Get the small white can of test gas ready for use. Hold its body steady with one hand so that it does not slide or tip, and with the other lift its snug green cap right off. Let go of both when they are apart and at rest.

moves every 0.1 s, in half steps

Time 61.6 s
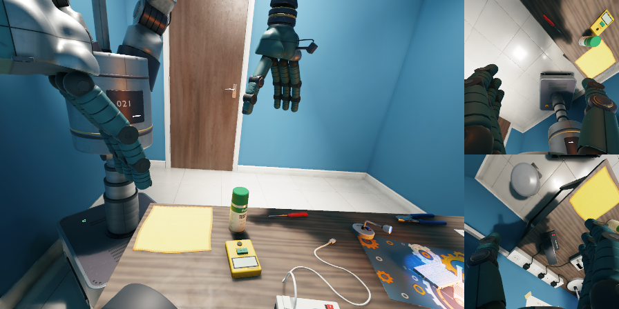C520 R440543313500600501567500575202t500381732i537616735m500616735r463616735e372387370 L534522435500600500434500425202t500620732i537383734m500383734r463383734e475363499

R499496503 L499496503t500499500i500501500m500501500r500501500
R499496504500498500500t500506500i500494500m500494500r500494500 L499498503499502498500t500494500i500506500m500506500r500506500
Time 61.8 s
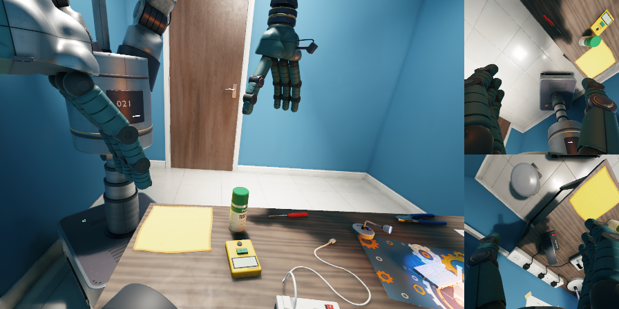C520 R440543313500600501566500575202t500381732i537616735m500616735r463616735e372387370 L534522435500600500433500425202t500619732i537384735m500384735r463384735e475363499

R502496506500496500500t500511500i500489500m500489500r500489500 L496500501497504497500t500488500i500512500m500512500r500512500
R510496511500488500500t500511500i500489500m500489500r500489500 L492506501493508492500t500489500i500512500m500512500r500512500
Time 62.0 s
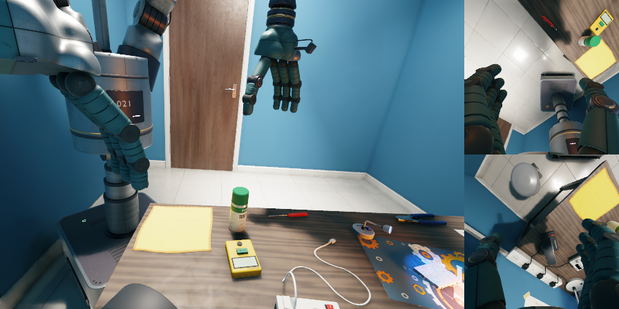C520 R441543314500600501565499576189t500389733i537607735m500607735r463607735e372387370 L533523435502600499432500427189t500610732i537393735m500393735r463393735e474363499

R519496519500478500500t500509499i500489499m500489499r500489499 L491514499487512488500t500491500i500511500m500511500r500511500
R532494531498470501500t500507499i500489499m500489499r500489499 L484526497482516485500t500493500i500511500m500511500r500511500
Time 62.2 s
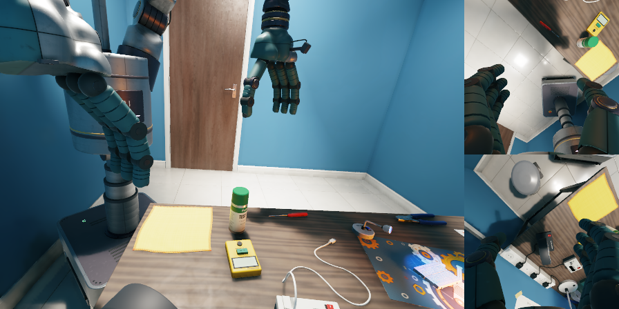C520 R443543316500600501557499582177t500395732i537600735m500600735r463600735e372387370 L532525434507600493428500431177t500605732i537400735m500400735r463400735e473361501

R545494544498466501500t500506500i500489500m500489500r500489500 L479536495479520482500t500494500i500511500m500511500r500511500
R555494553500464500500t500507500i500488500m500488500r500488500 L476544492476520481500t500494500i500511500m500511500r500511500
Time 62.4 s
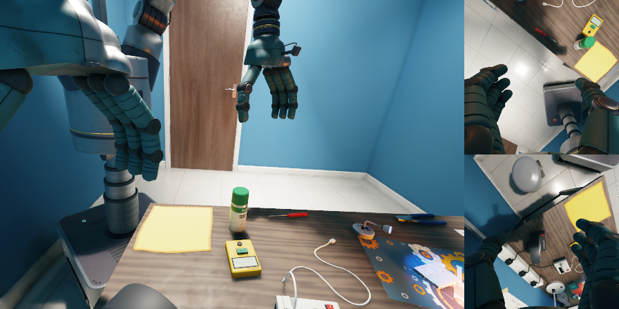C520 R449543321499600500545500589167t500398732i537593735m500593735r463593735e374387371 L530530432513598485422500437166t500602733i537407735m500407735r463407735e473360503

R562494557500464500500t500508500i500487500m500487500r500487500 L473552488477520483500t500493500i500511500m500511500r500511500
R567494559500464500500t500509500i500488500m500488500r500488500 L471556485477520483500t500492500i500511500m500511500r500511500
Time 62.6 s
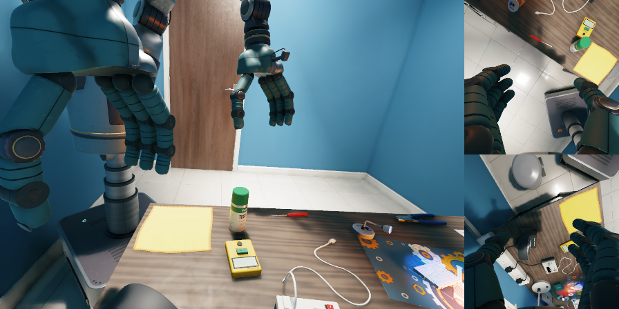C520 R456543327499600500532500595153t500403732i537584734m500584734r463584734e378388372 L528536430517595475418500443155t500597733i537414735m500414735r463414735e473360502

R566498562500466500500t500509499i500488500m500488500r500488500 L473558484476520485500t500491499i500511500m500511500r500511500
R566498562499466498500t500509499i500488500m500488500r500488500 L473556484474520486500t500490499i500511500m500511500r500511500
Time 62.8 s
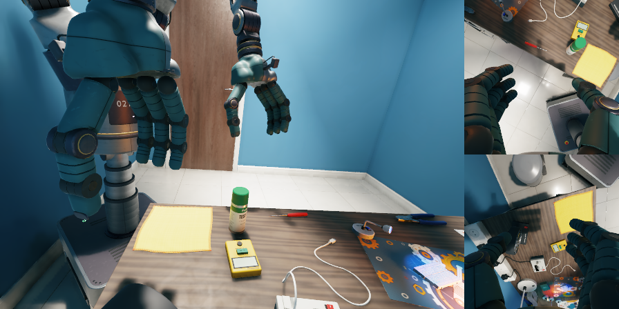C520 R463543333499600500519500598140t500409732i537577734m500577734r463577734e382389373 L525543428521592466413501450143t500592732i537421735m500421735r463421735e475363501

R566496562499466498500t500510500i500488500m500488500r500488500 L473556484475522488500t500490499i500512500m500512500r500512500
R567498564501464497500t500511500i500488500m500488500r500488500 L474556481473522488500t500490500i500512500m500512500r500512500e559566494
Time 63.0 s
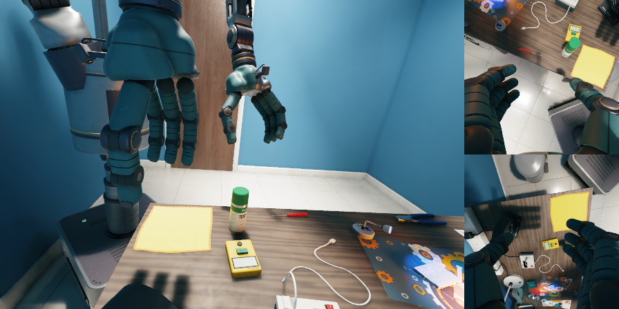C520 R471543340499600500505500600127t500414732i537570734m500570734r463570734e386390375 L523549425522587455409501458129t500586732i537429735m500429735r463429735e480368499

R565500560500464500500t500512500i500488500m500488500r500488500 L476558479473520490500t500489500i500512500m500512500r500512500e566578494
R565502560500466500500t500512500i500488500m500488500r500488500 L477558476471520491500t500489500i500512500m500512500r500512500e573590502
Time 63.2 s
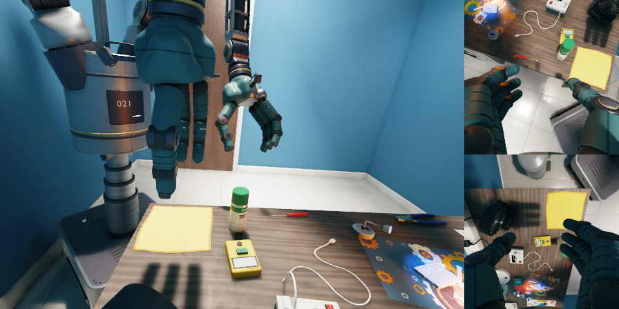C520 R478543347499600500491500600112t500421732i537562734m500562734r463562734e390391377 L520555422521581446406501465116t500580732i537436735m500436735r463436735e485375498

R568504561501466497500t500512500i500488500m500488500r500488500 L478556474471522491500t500489500i500505500m500505500r500505500e577602507
R565506560501464497500t500511500i500489500m500489500r500489500 L480558473470522493500t500489500i500505500m500505500r500505500e576610512
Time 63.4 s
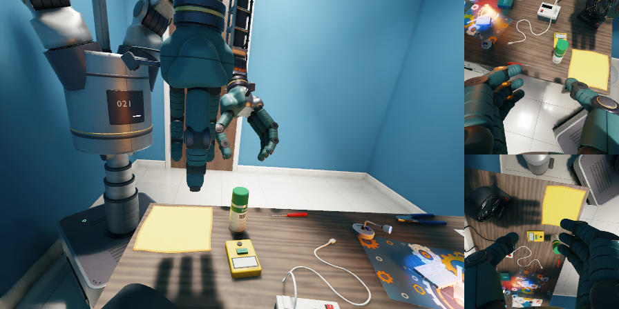C520 R486544353499600500477500597098t500428732i537555734m500555734r463555734e395394378 L518561418519574436404501473106t500574732i537440735m500440735r463440735e493385498

R564506560499464498500t500512500i500495500m500495500r500495500 L481556471471520495500t500489500
R564512560499466498500t500512500i500496500m500496500r500496500 L482554468469520496500t500488500
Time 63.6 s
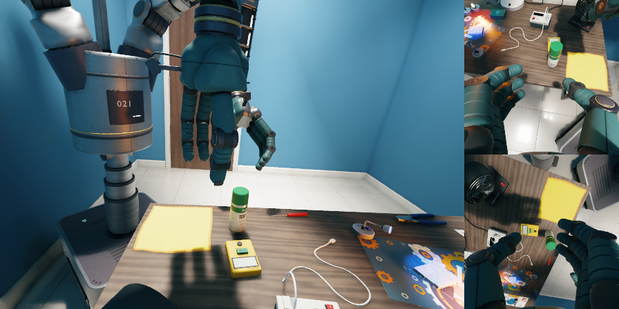C520 R493545359499600500464500593088t500435732i537551735m500551735r463551735e400397380 L516567415515567427402501480097t500567732i537442735m500442735r463442735e500396499

R564514560501466497500t500512500 L486552465469522496500t500497500i500503500m500503500r500503500
R560520555500466500500t500512500 L487552464470522498500t500488499i500508499m500508499r500508499
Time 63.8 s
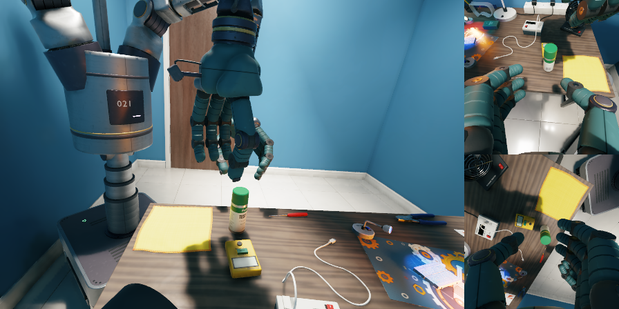C520 R500547366499600500452500587080t500442732i537550735m500550735r463550735e405400382 L515573410509558419401500489092t500563732i537444735m500444735r463444735e506409501

R556526552499466498500t500506499i500495499m500495499r500495499 L491546461470520500500t500496500i500500499m500500499r500500499
R547532545501470497500t500501500i500499500m500499500r500499500 L494540464474518498500t500491499i500502500m500502500r500502500e527616505
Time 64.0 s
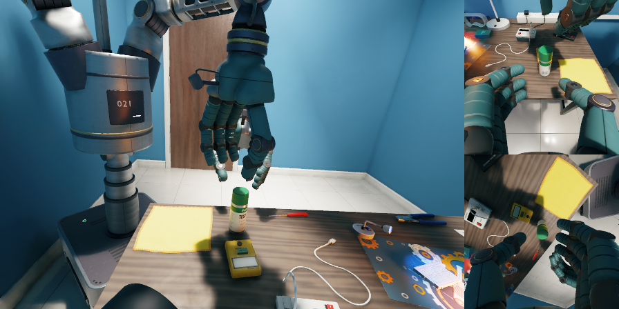C520 R507551371499600500441499580073t500446732i537547734m500547734r463547734e411405385 L514577405503549413400500496085t500558732i537446734m500446734r463446734e511422504

R532536531501474497500t500503500i500499500m500499500r500499500 L495532468478514499500t500501500i500496500m500496500r500496500
R519534519501482496500t500502500i500502500m500502500r500502500 L495524472485510499500
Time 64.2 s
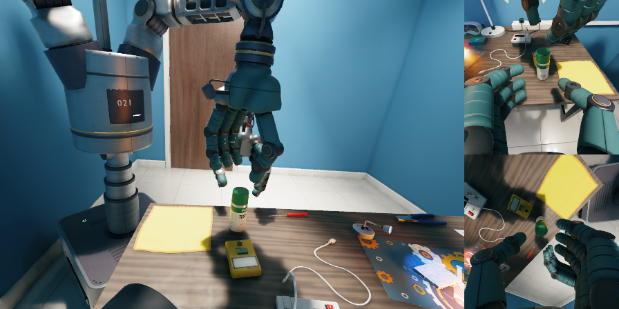C520 R510555374499600500433499575073t500447732i537548734m500548734r463548734e415410386 L513581402498543410400500502085t500557731i537445734m500445734r463445734e512432504

R508530510499492496500 L495516480492504501500
R501516504499498496500t500501500i500501500m500501500r500501500 L496506489
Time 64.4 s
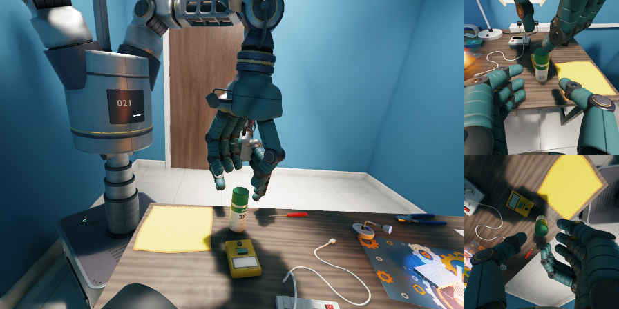C520 R511559375499600500432500573073t500448732i537549734m500549734r463549734e416412387 L513582400497540408400499503088t500559732i537443734m500443734r463443734e513437504

R496504501 L498502494
R496500499 L497500499501500497500
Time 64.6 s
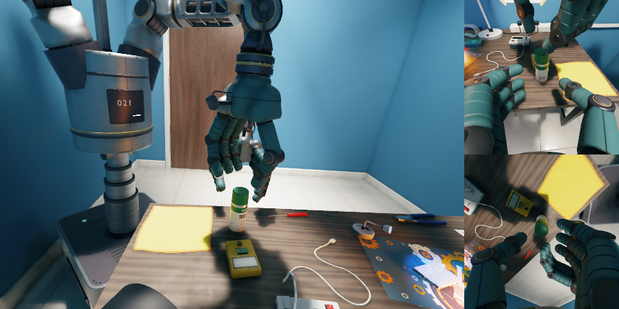C520 R511559375500600499432500573073t500448732i537549734m500549734r463549734e416412387 L513583399497540409400499503088t500559732i537443734m500443734r463443734e513438503

hold
hold
hold
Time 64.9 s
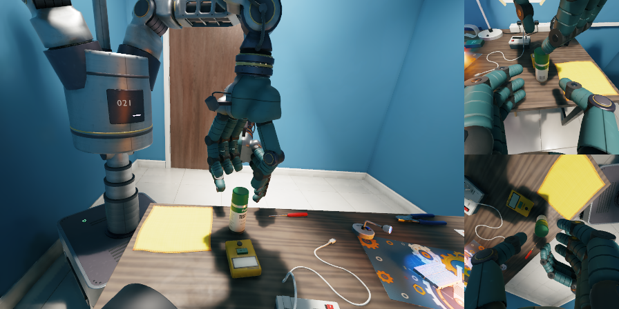C520 R511559375500600500432500573073t500448732i537549734m500549734r463549734e416413387 L513583400497541409400500503088t500559732i537443734m500443734r463443734e513438503

hold
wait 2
R494494500 L496494499
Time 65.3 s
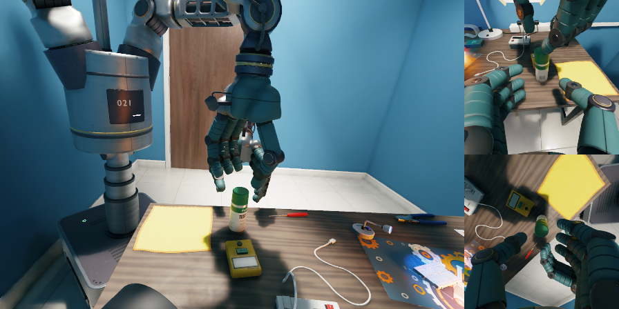C520 R511559375500600500432500573073t500448732i537549734m500549734r463549734e416413386 L513583400497541409400500503088t500559732i537443734m500443734r463443734e513438503

R494492500 L494492500
hold
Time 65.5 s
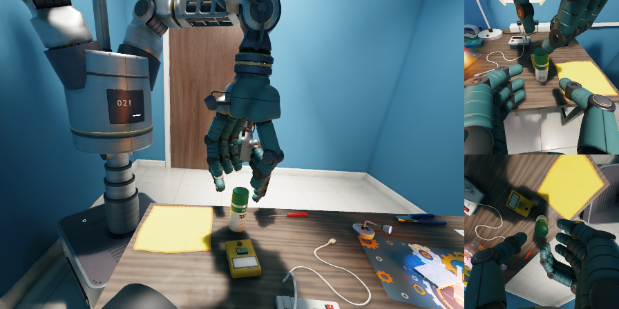C520 R511559375500600500432500573072t500448732i537549734m500549734r463549734e416412386 L513582400497541409400500503088t500559732i537443734m500443734r463443734e513438503

L497496499
hold
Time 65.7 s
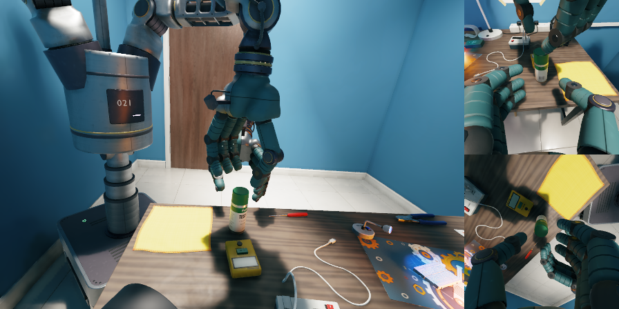C520 R511559375500600500432500573072t500448732i537549734m500549734r463549734e416412386 L513582399497541409400500503088t500559732i537443734m500443734r463443734e513438503

Lt500499500i500501500m500501500r500501500
R496498499 L499498492t500495500i500505500m500505500r500505500
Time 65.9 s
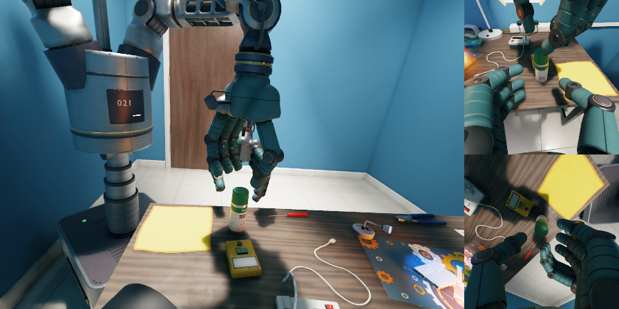C520 R511559375500600500432500573072t500448732i537549734m500549734r463549734e416412386 L513582399497541409400500503088t500559732i537443734m500443734r463443734e513438503

L500502481
R497502499 L499510460t500495500i500505500m500505500r500505500
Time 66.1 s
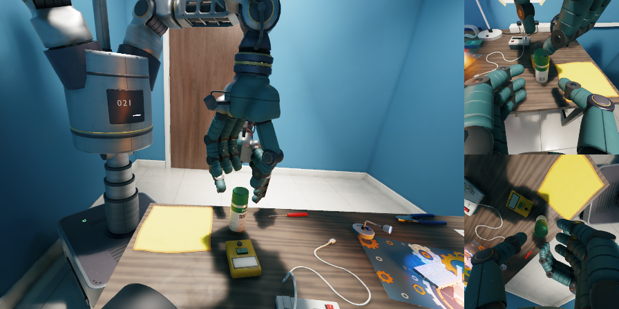C520 R511559375500600500432500573072t500448732i537549734m500549734r463549734e416412386 L513583397497541409400500503081t500556732i537447734m500447734r463447734e512439502

R497504497 L499518443t500495500i500504500m500504500r500504500
R496508495 L497522437t500495500i500504500m500504500r500504500
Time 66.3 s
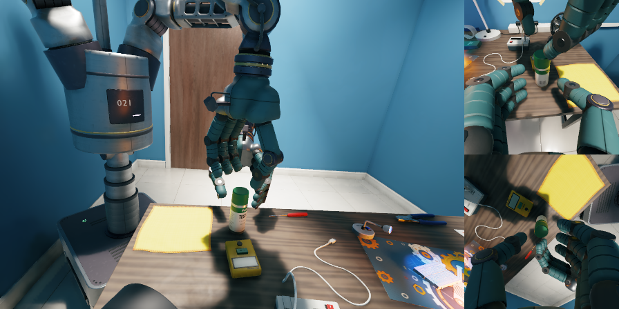C520 R511560375500600500432500573072t500448732i537549734m500549734r463549734e416413386 L513585391496540409400500504077t500554732i537449734m500449734r463449734e511442499

R496510495 L497522442t500495500i500504500m500504500r500504500
R497512497 L496516453t500495500i500504500m500504500r500504500
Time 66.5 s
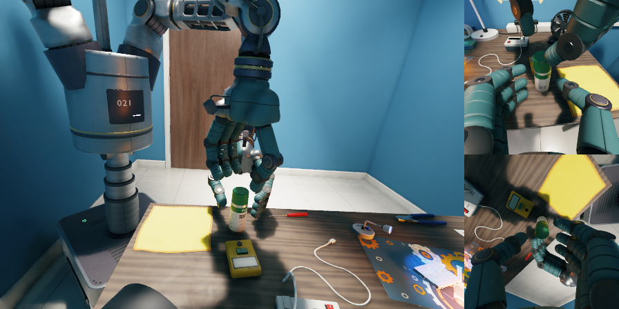C520 R511561374500600500432500573072t500448732i537549734m500549734r463549734e416414386 L513588385496540409400500504072t500551732i537451734m500451734r463451734e510446495

R497510499500498500500 L498510463t500495500i500504500m500504500r500504500
R497510499 L497506478t500495500i500504500m500504500r500504500
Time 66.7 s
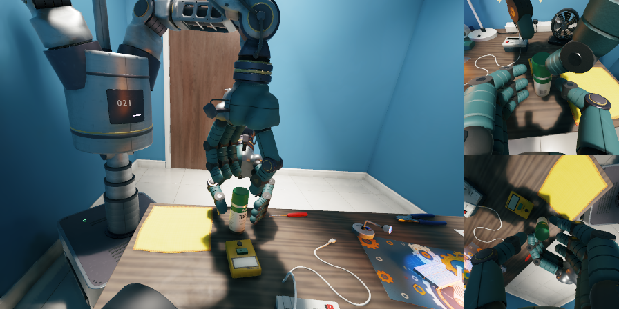C520 R511563374500600500432500573072t500448732i537549734m500549734r463549734e417415386 L513590380496540409400500504067t500548732i537453734m500453734r463453734e509448493

R497510499 L497500491t500495500i500504500m500504500r500504500
R497508499 L499498498t500495500i500504500m500504500r500504500
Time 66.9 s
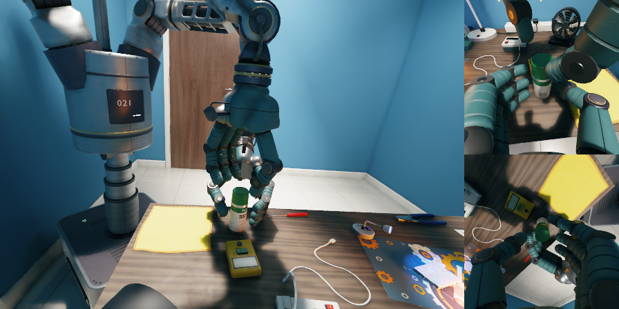C520 R511565374500600500431500573072t500448732i537549734m500549734r463549734e417416386 L513591379497540409400500504061t500545732i537456734m500456734r463456734e509449492

R497504499 Lt500495500i500504500m500504500r500504500
Lt500495500i500504500m500504500r500504500
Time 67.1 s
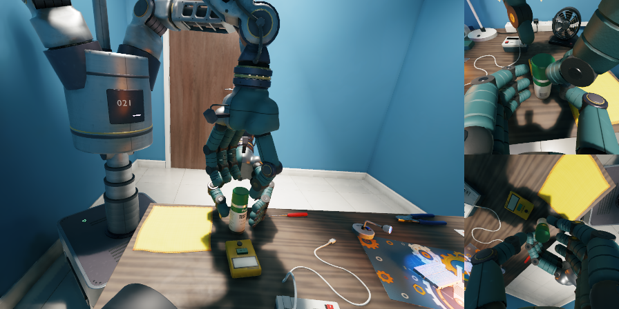C520 R511565373500600500431500573072t500448732i537549734m500549734r463549734e417417386 L513591379497541409400500503056t500542732i537458734m500458734r463458734e509449492

Lt500495500i500504500m500504500r500504500
Lt500496500i500504500m500504500r500504500
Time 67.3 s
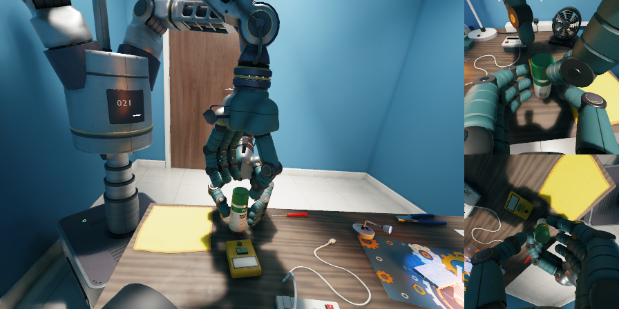C520 R511566373500600500431500573072t500448732i537549734m500549734r463549734e417417386 L513591379497541409400500503051t500539732i537461734m500461734r463461734e509449492

R496496501 L498496501t500496500i500504500m500504500r500504500
Lt500496500i500504500m500504500r500504500
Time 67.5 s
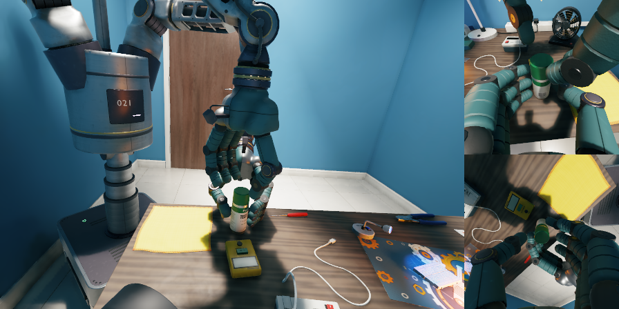C520 R511566373500600500431500573072t500448732i537549734m500549734r463549734e417417386 L513591379497541409400500503046t500537732i537463734m500463734r463463734e509449492

Lt500496500i500504500m500504500r500504500
R498500501 Lt500501500i500504500m500499500r500504500
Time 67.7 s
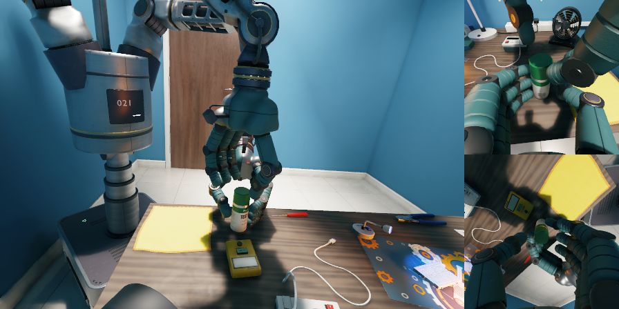C520 R510566373500600500431500573072t500448732i537549734m500549734r463549734e417417386 L513591379497541409400500503043t500536732i537466734m500464734r463466734e509449492

R500510500 Lt500501500i500504500r500504500
R501522502 Li500504500r500504500
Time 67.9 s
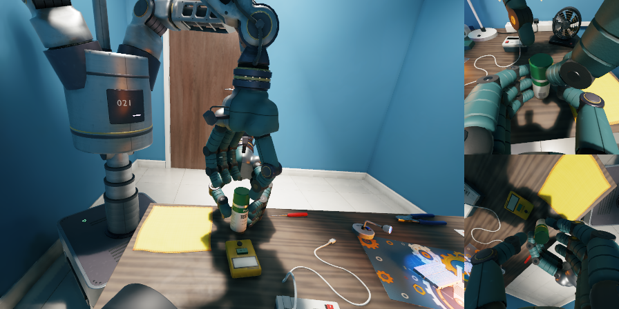C520 R511567374500600500431500573072t500448732i537549734m500549734r463549734e417418386 L513591379497541409400500503045t500537732i537468734m500464734r463467734e509448492

R501528502 Li500504500r500499500
R500526500 Li500499500r500499500
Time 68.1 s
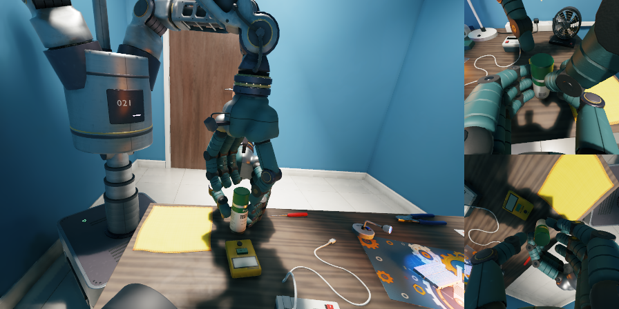C520 R511570374500600500431500573072t500448732i537549734m500549734r463549734e418421386 L513591379497541409400500503046t500537732i537469734m500463734r463468734e509448492

R498518501 Lt500491497i500502499m500504499r500504499
R497508499 Lt500480493i500508497m500510497r500510497
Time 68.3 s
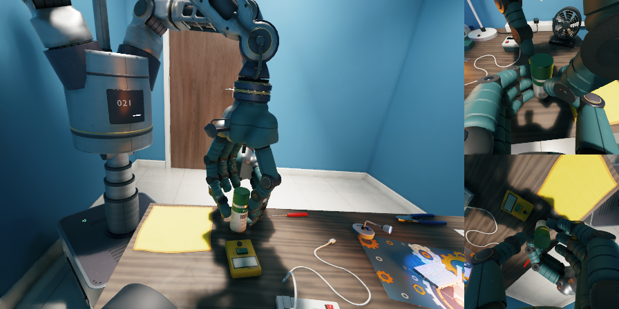C520 R511573374500600500431500573072t500448732i537549734m500549734r463549734e419423386 L513591379497541409400500503044t500536732i537469734m500464734r463468734e509448492

Lt500471489i500515495m500514496r500515495
Lt500474490r500515495
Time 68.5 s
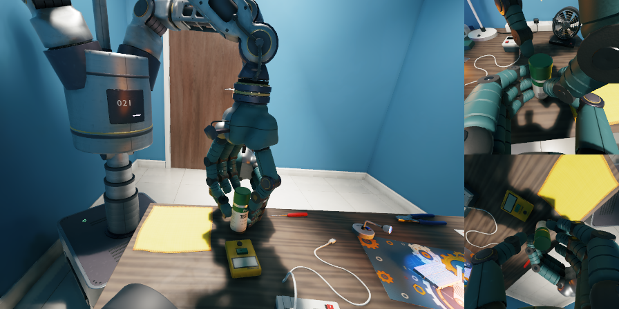C520 R511574374500600500431500573072t500448732i537549734m500549734r463549734e419423386 L513591379497541409400500503040t500533731i537469734m500465734r463468734e509448492

R496496501 Lm500513497
Li500515496
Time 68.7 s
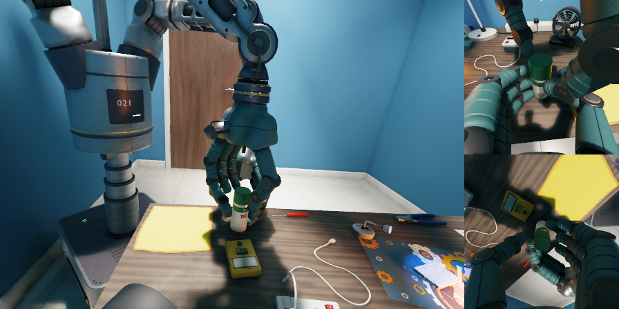C520 R511574374500600500431500573072t500448732i537549734m500549734r463549734e419423386 L513591379497541409400500503040t500533731i537469734m500466734r463469734e509448492

Rt500516501m500492502r500492502 Lt500475491
Rt500511503m500486498r500486498 Lr500515496
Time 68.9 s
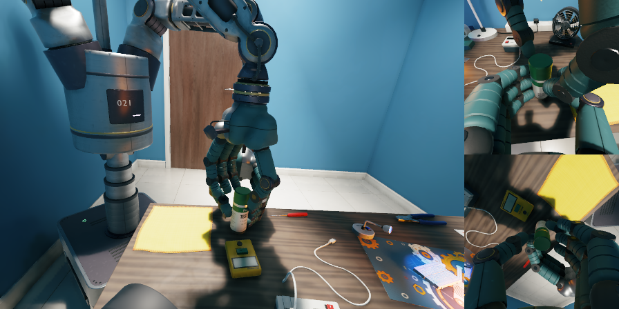C520 R511574374500600500431500573062t500455732i537549734m500545735r463545735e419423386 L513591379497541409400500503040t500533731i537470734m500466734r463469734e509448492

Rt500512503m500485497r500485497
Rt500514501m500485496r500485496
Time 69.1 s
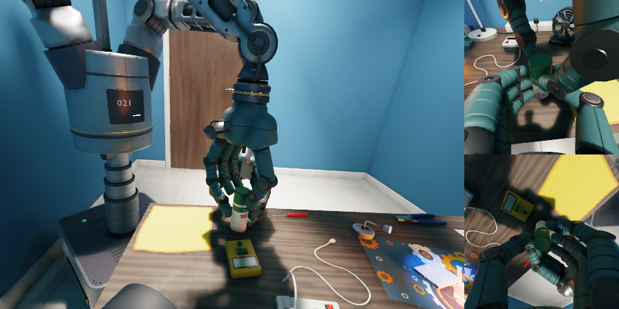C520 R511574374500600500431500573046t500461734i537549734m500535732r463535732e419423386 L513591379497541409400500503040t500533731i537470734m500466734r463469734e509448492

Rt500517499m500488498r500488498
Rt500518498m500488498r500489498
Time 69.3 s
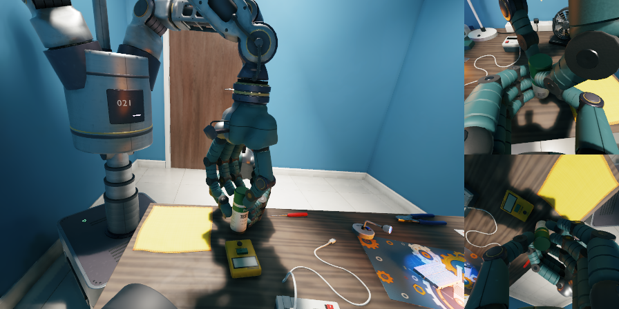C520 R511573374500600500431500573037t500468735i537549734m500533733r463527731e419423386 L513591379497541409400500503040t500533731i537470734m500466734r463469734e509448492

Rt500519497m500488498r500489498
Rt500520496r500489498
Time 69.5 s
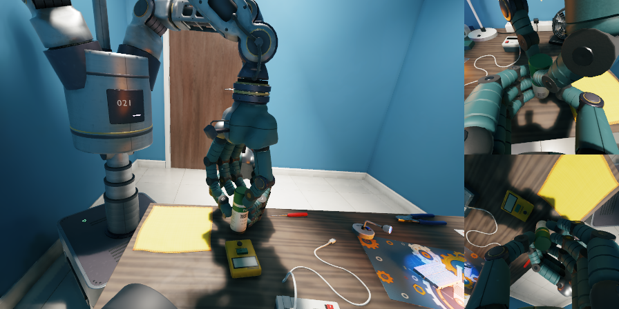C520 R511573374500600500431500573036t500469736i537549734m500534734r463526732e419423386 L513591379497541409400500503040t500533731i537470734m500466734r463469734e509448492

Rt500523494r500488498
Rt500527490
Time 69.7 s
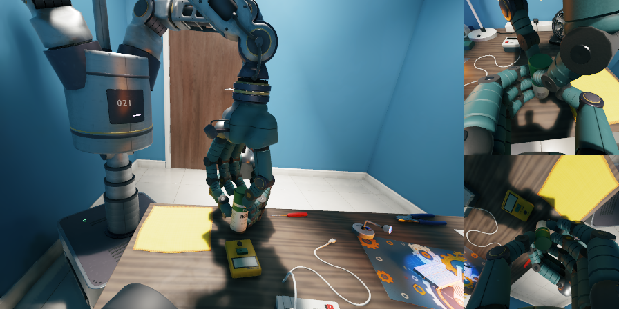C520 R511573373500600500431500573036t500471736i537549734m500535734r463526733e419422386 L513591379497541409400500504040t500533731i537470734m500466734r463469734e509448492

Rt500529488
Rt500529488m500485496r500487496
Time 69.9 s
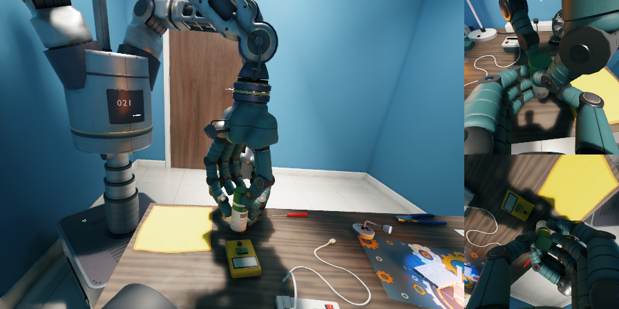C520 R511573374500600500431500573035t500472735i537549734m500536734r463527733e419422386 L513591379497541409400501504040t500533731i537470734m500466734r463469734e509448492

hold
hold
R496498499 L497500499
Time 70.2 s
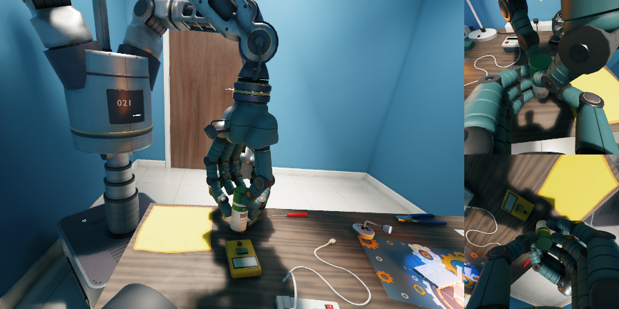C520 R511573374500600500431500573035t500472735i537549734m500536734r463528733e419423386 L513591379497541409400501504040t500533731i537470734m500466734r463469734e509448492

R496494499 L497504499
R496490501 L499506498
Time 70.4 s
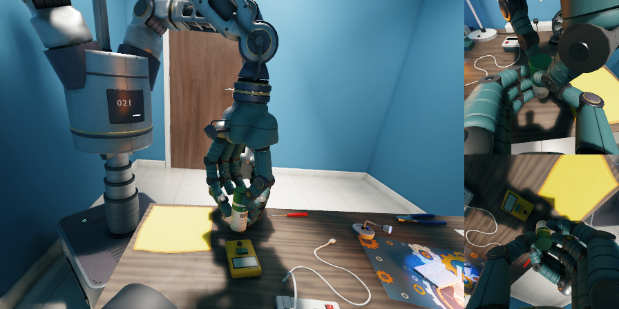C520 R511573374500600500431500573035t500472735i537549734m500536734r463528733e419423386 L513591379497540409400501504040t500533731i537471734m500466734r463469734e509449492

R496484501
R496478501 L497508499
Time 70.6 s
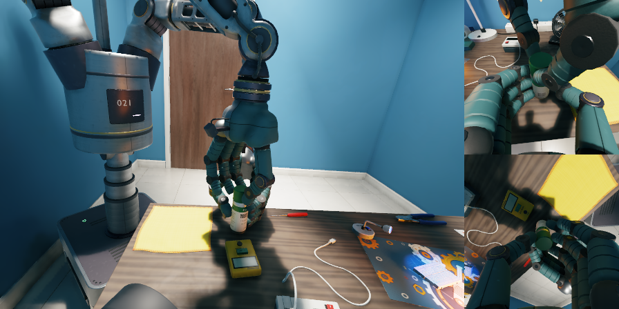C520 R511572374500600500431500573035t500473735i537549734m500537735r463529734e419422386 L513591379497540409400501504040t500533731i537470734m500466734r463470734e509449492

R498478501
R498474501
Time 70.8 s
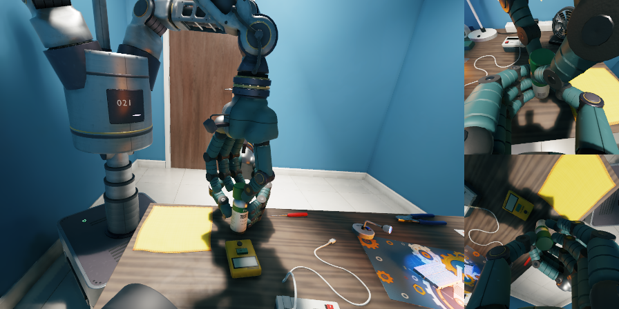C520 R511570374500600500431500573035t500474734i537549734m500537735r463529734e418420386 L513591379497541409400501503040t500533731i537470734m500466734r463470734e509449492

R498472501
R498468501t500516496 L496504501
